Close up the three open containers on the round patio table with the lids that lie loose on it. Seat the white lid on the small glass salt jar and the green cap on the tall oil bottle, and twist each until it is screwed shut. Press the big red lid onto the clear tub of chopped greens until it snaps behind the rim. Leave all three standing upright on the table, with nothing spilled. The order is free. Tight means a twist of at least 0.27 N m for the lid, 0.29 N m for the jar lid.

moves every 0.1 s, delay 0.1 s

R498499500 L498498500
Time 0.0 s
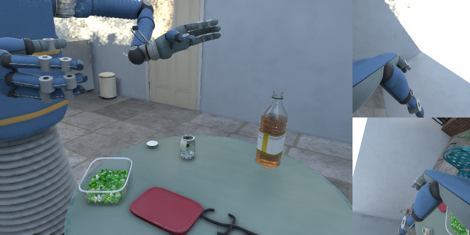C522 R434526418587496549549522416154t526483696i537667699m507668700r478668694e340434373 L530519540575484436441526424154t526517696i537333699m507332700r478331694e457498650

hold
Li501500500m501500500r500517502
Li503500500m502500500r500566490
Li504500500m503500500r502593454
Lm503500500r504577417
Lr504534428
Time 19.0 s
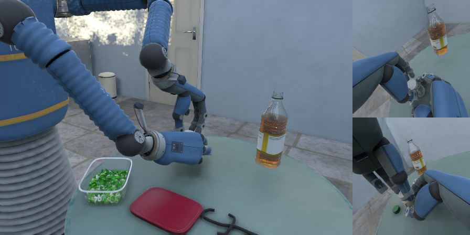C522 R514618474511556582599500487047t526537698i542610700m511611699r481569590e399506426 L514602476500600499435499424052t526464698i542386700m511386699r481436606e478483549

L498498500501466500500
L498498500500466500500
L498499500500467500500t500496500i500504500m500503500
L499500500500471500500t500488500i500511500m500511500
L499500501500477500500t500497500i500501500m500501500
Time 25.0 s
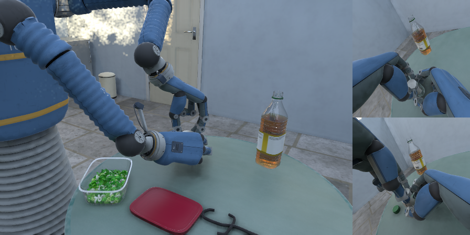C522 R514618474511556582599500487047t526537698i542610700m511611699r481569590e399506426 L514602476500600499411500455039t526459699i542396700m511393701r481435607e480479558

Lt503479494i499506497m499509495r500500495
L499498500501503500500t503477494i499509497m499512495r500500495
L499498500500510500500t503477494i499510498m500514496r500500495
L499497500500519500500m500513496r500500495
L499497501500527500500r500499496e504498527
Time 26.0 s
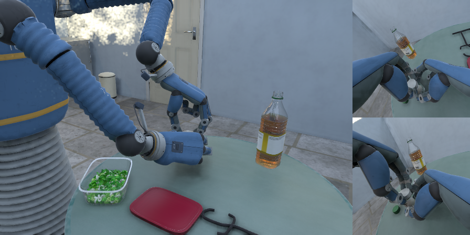C522 R514618474511556582599500487047t527537698i542610700m511611699r481569590e399506426 L514603476500600500400500504037t528457698i542395699m511393699r481433593e481476570

L498498500499535500500
L498498500499532500500e499500532
L498498500499528500500
L498498500499521500500t496477494r500499500
Lt494479495i499509498m500509497r500499499
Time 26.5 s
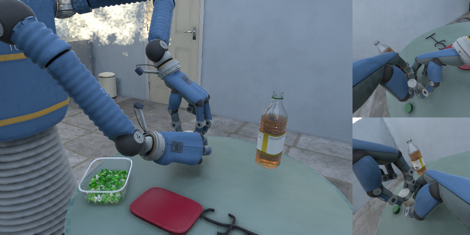C522 R514618474512556582599500486047t527537698i542610700m511610699r481569590e399506426 L514603476499600501412499547036t532457698i542395699m510395699r481432590e481473583

Lt493477494i499510497m500510497
hold
Rt500525494i498488497m500490497 Lt492478494
hold
Rt500519496i499491498m500493498 Lt494483496i499508498m501508497
Rt500506499i500497499m500498499 Lt498494499i500503499m500503499
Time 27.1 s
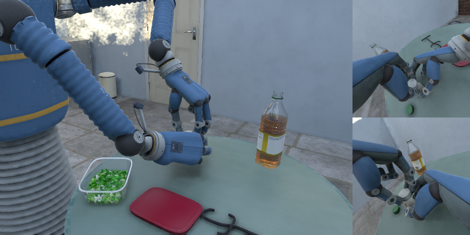C522 R514618474512556582599500486047t528536698i541610700m511610699r481569590e399506426 L514603476499600500415499552036t532457698i542395699m510395699r481431589e481473586

Rt500499500i501501500m500501500 Lt500501500i500499500m500499500
R497498500500499500500t500498500i500502500m500502500 Lt500502500i500498500m500498500
Rt500497500i500503500m500503500 Lt500503500i500497500m500496500
Rt500496500i500504500m500504500 Lt500503500i500495500m500496500
Rt499491500i500512500m500512501r500497507 Lt497507500i500493500m500492500r500503507
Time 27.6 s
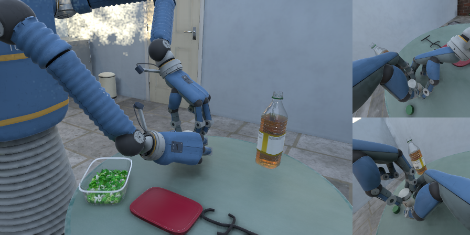C522 R514618474511556582599500487054t528533698i541613700m511613699r481569590e399506426 L514603476499600500415499553043t533461698i542392699m510391699r481431589e481473586

Rt499494500i500510500m500510501r500498508 Lt495507500i500494500m501494500r500505510
Ri500506500r501499508 Lt495504500m501496500r500503512
Rm500501500r501499508 Lt497500500r500501509
Rt499500500r501498507 Lr500500506
Rr500498506 Lr500500504
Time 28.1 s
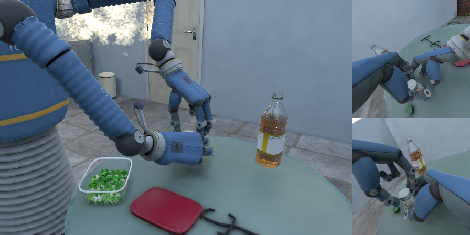C522 R514618474511556582599500487071t527526698i541623700m511623700r482566602e399506426 L514603476499600500416499554056t527467698i542385699m511384700r481435604e481473586

hold
Lt499500500
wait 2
R497492491 L499491500
R496486483 L499484500499500500500
R495478473499501499500 L503474501497499500500
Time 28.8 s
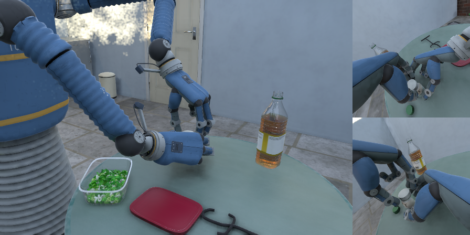C522 R514617473511556582599500487071t526526698i541623700m511623700r482564606e399506426 L514602476499600500416499554056t526466698i542385699m511384700r481435606e481472586

R493474469497502499500 L508468503494498501500
R493468472493505498500 L519468508491496503500e496498528
R492466478489507497500e496448485 L528472512488495504500e497502521
R493473488490506498500e494461483 L525482511e497506525
R494484495e492487478 L515490507494497502500
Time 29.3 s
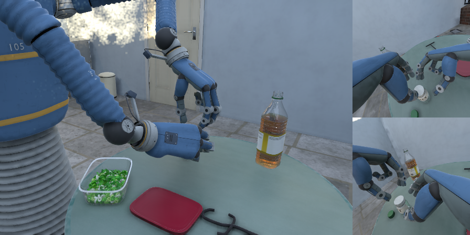C522 R512607461519562576598496479071t526526698i541623700m511623700r482564606e398490419 L520591478496599490413502550056t526466698i542385699m511384700r481435606e479469596

Re492509478
Re490519475
Re489521475 L499498499500500499500
Re490522477
Re490522479 Le501502495
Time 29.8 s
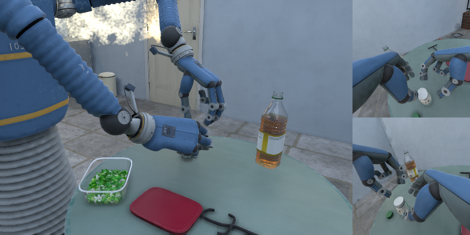C522 R512605460519565573598496479071t526526698i541623700m511623700r482564606e393486408 L523589478495599486413503548056t526466698i542385699m511384700r481435606e479470600

R497491501497500499500t500506500i500495500m500495500e491512482 L505496503498499500500t500508500i500491500m500492500
R497481504492501498500e493490489 L516494508494497502500t500517500i500483500m500483500
R496469508487501498500t500506500i500494500m500495500e497469498 L528492513490496503500t500524500i499477500m500477500
R496463518483498498500t500505500i500495500m500495500 L536491518487494504500t500520500i499480500m500480500
R496466527480495499500t500501500i500499500m500499500 L540491521485493504500i500488500
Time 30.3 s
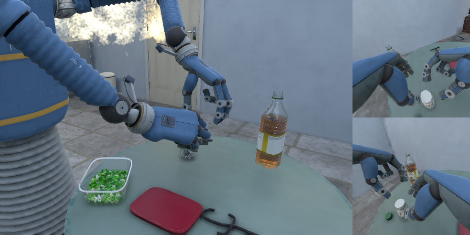C522 R512599461521571567597492478059t526532698i541617700m511617700r482564606e388485400 L529588480494598480411504546096t526486698i542364700m511364700r481435606e478471604

R497472536479491500500t501509498i500495499m500495499r500500498 L542492522484493504500
R498478542479488501500t500503499i500498499m500498499r500501500 L541492522483493504500e496521522
R497487546480485501500t500508499i500495499m500495499r500501497 L539492521483492504500
R497493544482484501500t499497501i500501501m500501501r500500501 L536492519484492503500
R499498541483483500500e498554469 L535493519484492503500
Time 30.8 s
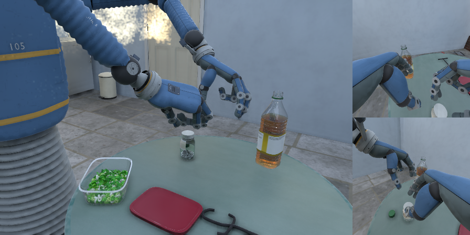C522 R512591474513588546599489494046t527540697i541612699m511612699r482565604e394463418 L546585487489590458407506536112t526494698i542356700m511356700r481435606e476476615

R501502535484483499500 L534493517484492503500
R502505531486482498500r500500501 L534494516484492504500
R500510530488481498500 L534493514484492504500
R498515531490481498500 L536491512484491504500
R497519529490481498500 L537491510484491504500
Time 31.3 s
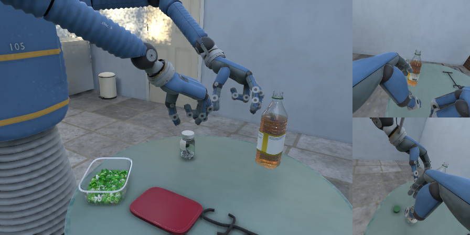C522 R513594488502597525597492523052t526536698i541614700m511614700r482565606e395481412 L560583492488577437404506526112t526494698i542356700m511356700r481435606e475479617

R497520526490480497500 L539492507484491504500
R497522524490480497500e507556525 L540492502485492503500
R497524520491479497500 L541494496485492503500
R496525517492480497500 L540496490485492504500
R496524512492480497500 L535500484486492504500
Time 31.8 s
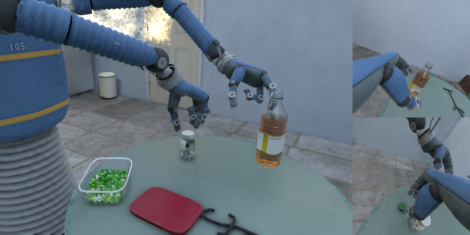C522 R513604497498599510586497551052t526536698i541614700m511614700r482565606e398499420 L577580493491560420401504515112t526494698i542356700m511356700r481435606e479480607

R495521510493481497500 L528503480488492503500
R496516506494484497500 L518505480491493502500
R496511504496488497500 L511505483493494501500
R497505502498493498500 L504503489
L501501494498496500500
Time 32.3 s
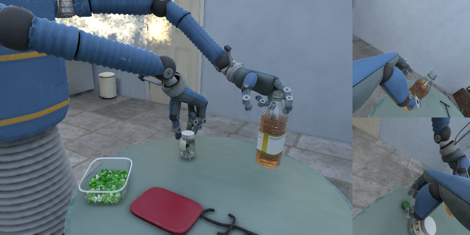C522 R512613500499600501571500571052t526536698i541614700m511614700r482565606e399511429 L588581485494546412400500507112t526494698i542356700m511356700r481435606e482491595

R498498500
hold
hold
hold
hold
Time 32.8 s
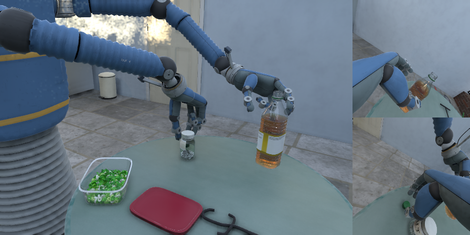C522 R512613500500600500570500572052t526536698i541614700m511614700r482565606e399512430 L589581484496546411400500505112t526494698i542356700m511356700r481435606e482493595

R498505499 L496502492
R498511499499500499500 L496507484t500496500i500505500m500504500
R498516499 L495512475m500505500
R498515499 L496514471500500500500t500496500i500506500m500505500
R497513499 L496513471t500496500i500505500m500505500
R497511500 L496511472
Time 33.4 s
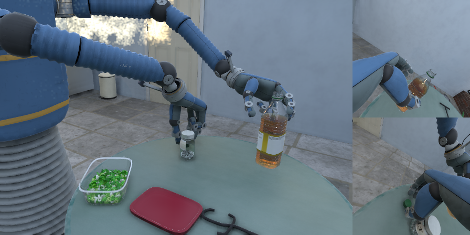C522 R513618499500600500570500572052t526536698i541614700m511614700r482565606e399515432 L588585477495546411400500505103t526490698i542361700m511361700r481435606e482497589

R497511500 L496510475t500496500
R497510501 L496508480t500496500i500503500m500502500r500500499
L496505487t500498500i499500500m500501500r500501500
Li500499500
Li500499500r500500501
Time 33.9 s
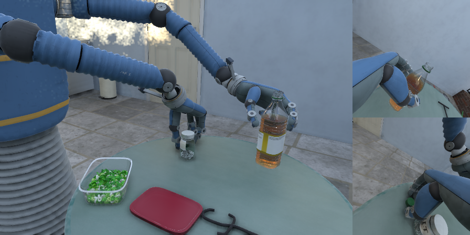C522 R513623500500600500570500572052t526536698i541614700m511614700r482565606e399518434 L587590468495545411400500506094t527485698i542366700m511365700r481435606e482502581

hold
Rt501500500
hold
Rt500509500i500491500m500491500 Lt500492500i500509500m500509500
R497499499500500500500t500513500i500487500m500487500 Lt500489500i500512500m500512500
Rt500512500i500486500m500487500 Lt500489500i500512500m500512500
